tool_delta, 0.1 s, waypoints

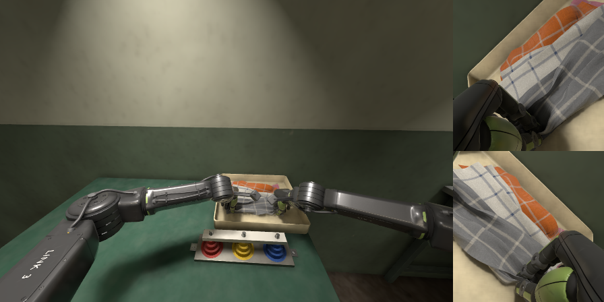R 206 484 442, -2 100 8, -10 -8 99, 0, tips 17 42 125, 22 54 127, 7 53 126, -12 47 122, -28 49 110. L 25 485 457, 3 100 4, -21 4 -98, 0, tips 16 -39 125, 22 -50 126, 6 -49 125, -13 -47 122, -28 -49 109. Base. Camera 1306, 0 44 90, 100 0 0

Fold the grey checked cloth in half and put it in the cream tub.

R500503494501500499500t504539476i497474487m498488494r500500500l500500500 L500498492t504458476i496524488m499510494r500500500l501499500 B500499500
